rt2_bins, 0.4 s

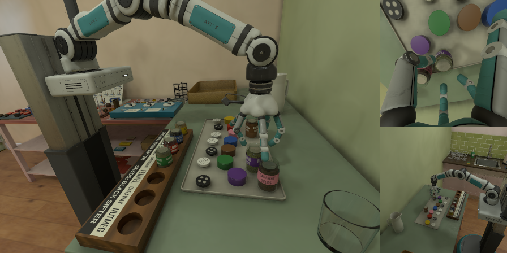R 745 -190 120, 0 0 -100, 95 31 0, 64, tips 0 -40 147, 113 -37 129, 23 32 146, -24 33 147, -113 -37 129. Base. Camera 646 -690 390, -19 90 -40, 98 17 -9

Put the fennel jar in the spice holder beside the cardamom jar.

0 128 128 112 128 128 128 185 128 135 128 128 128 128 124 122 128 132 123 128 128 128 128 128 128 128
